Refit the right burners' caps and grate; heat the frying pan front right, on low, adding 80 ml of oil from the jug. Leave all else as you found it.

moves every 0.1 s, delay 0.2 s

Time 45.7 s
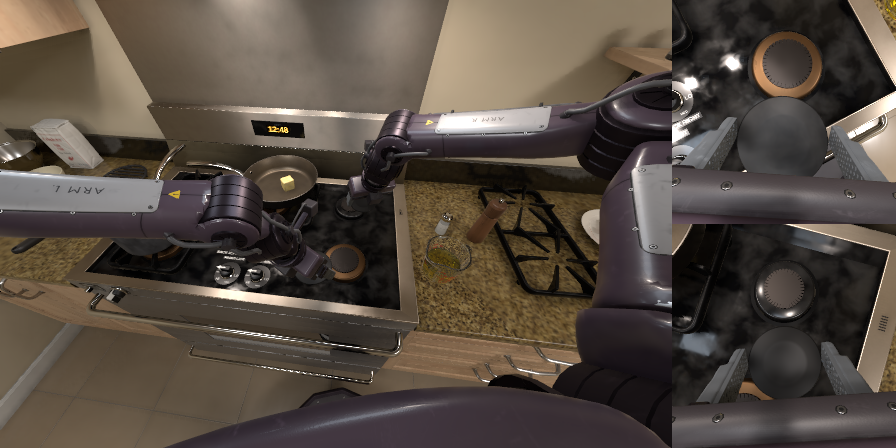C550 R519624377489590542597500526073e585534309 L488624322527590534579500438091e402535281 E490549

R495513521 L515513517
R494520531 L522520525
R492525538 L526525531
R491527540 L528527532
R491528537 L526527530
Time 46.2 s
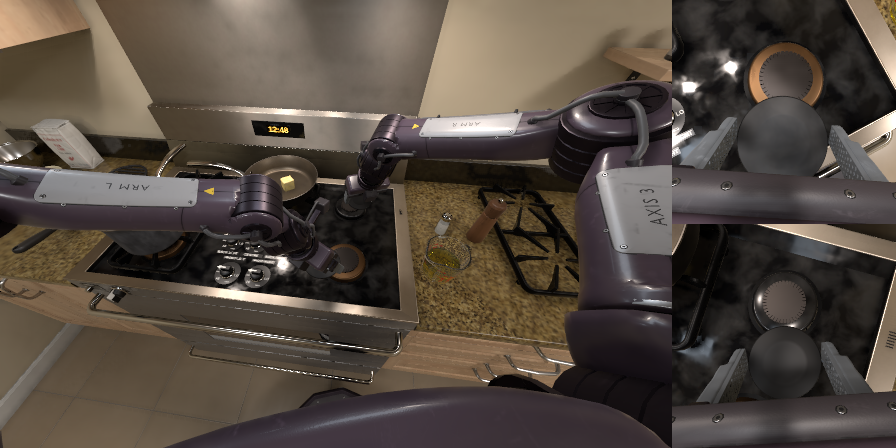C550 R517630387489590542597500526073e578539313 L495630330527590534579500438091e410539287 E490549

R492527530 L523527525e532519513
R494524519 L515525516e525517509
R497521509 L507522507
R499516502 L502517501
R499510499 L500511499
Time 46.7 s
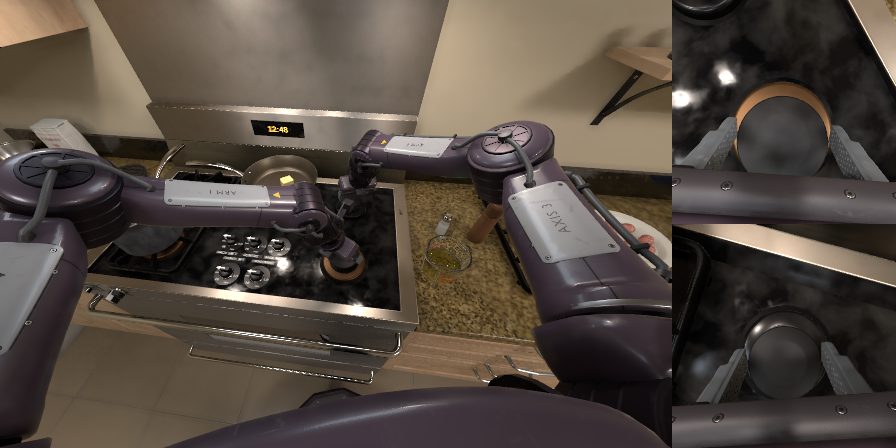C550 R513646404489590541597500526073e560553317 L507646345527590534579500438091e427550294 E490549

R499506499 L500506499
R499505498 L499506499
R500502498
R500499498501500500500
hold
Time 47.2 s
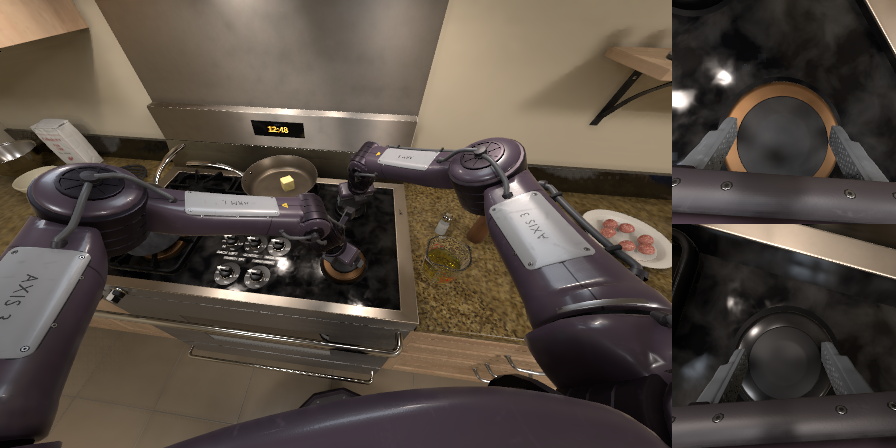C550 R513653406489590542597500526073e557558318 L508653346527590534579500438091e429554296 E490549

hold
R500500498500500500523 L499500499500500500519
hold
hold
hold
hold
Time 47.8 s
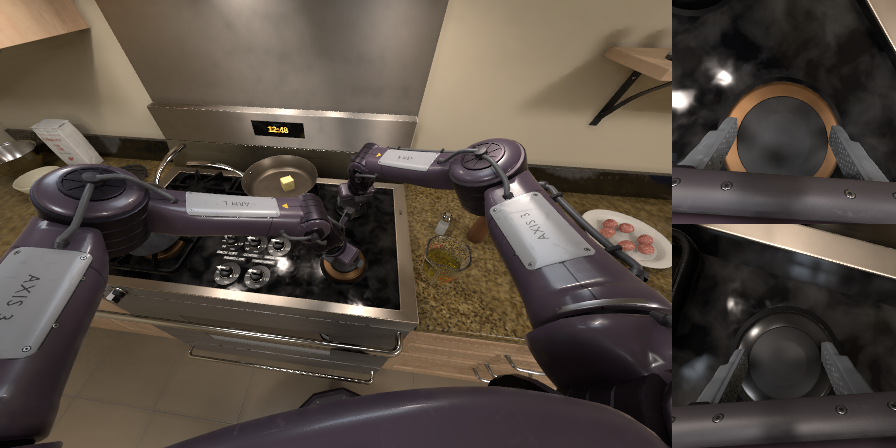C550 R513653406488590543597500526073e558558318 L508653347527590534579500438092e429554296 E490549

hold
hold
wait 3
L499498499
R500496498 L499493498
R500492498 L499486497
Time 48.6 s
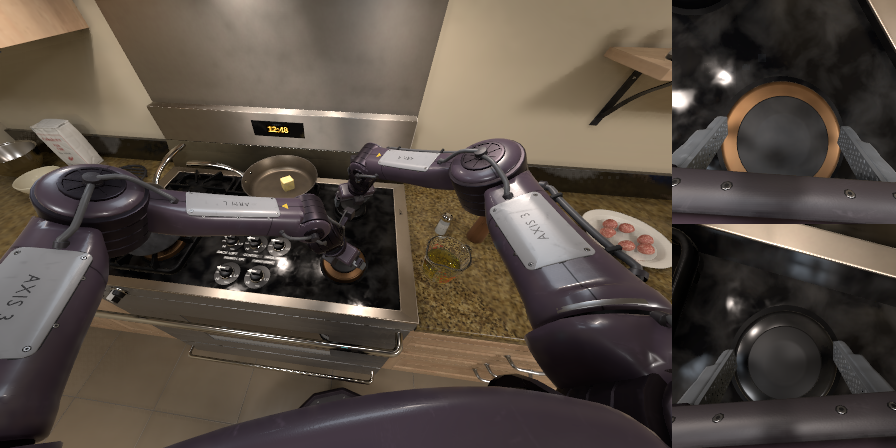C550 R513653406488590543597500526096e558558318 L508653346527590534579500438110e429554296 E490549

R500486497 L496474494
R500481495 L492463490
R501475491 L488455488500498500500
R502470488 L486452489500495500500
R505468486e512478497 L487457498501490500500e491476492
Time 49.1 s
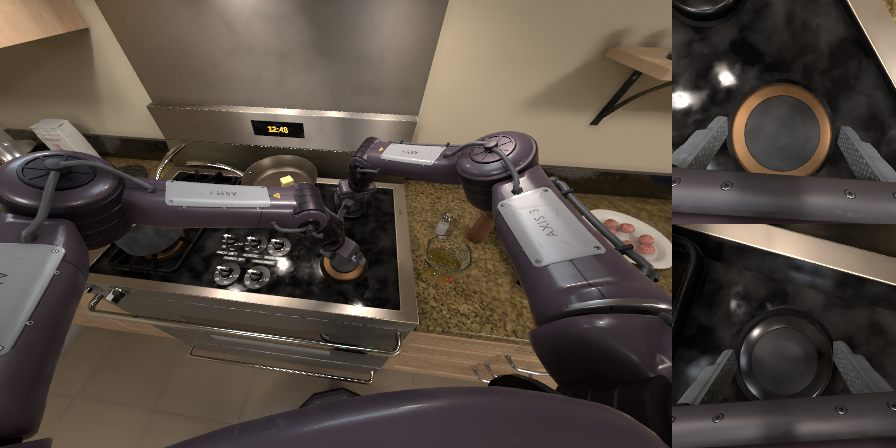C550 R513648405488590543597500526096e560554318 L507643344527590535579500438110e425548294 E490549

R508467487 L488465508501485500500e501482496
R513468489 L491476515501482500500e508490500
R517470491500501500500 L494485519501482500500e513495503
R521472494501501500500 L494489520501482500500
R524473496502501501500 L494488520502482500500
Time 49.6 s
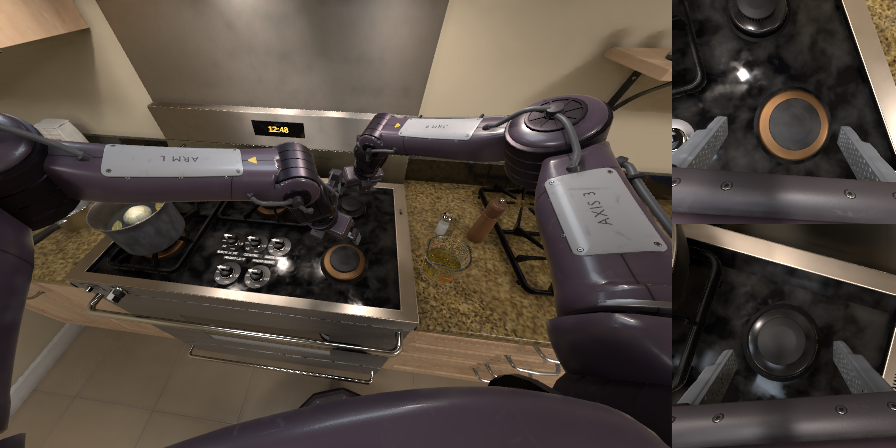C550 R517631400488590543597500526096e570542316 L500622346519589541590501457110e421537291 E490549

R527477498502502501500 L494488519502482500500
R529479500 L493489518501482500500
R529482502501501500500 L493489518501482500500
R527484503502502500500 L493489519502482500500
R523487503502502500500 L494490517502483500500
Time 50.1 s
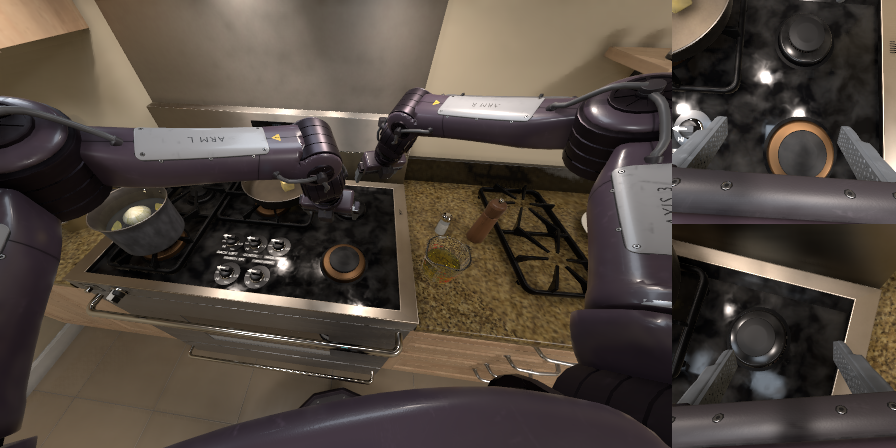C550 R531618399489588546597500523096e583535310 L497616357504588547599501489110e430535293 E490549

R518489502 L494491514502485499500
R512492500 L495493510501490500500
R506495499501501500500 L496495506501494500500
R502497499 L497497501501497500500
L498498499
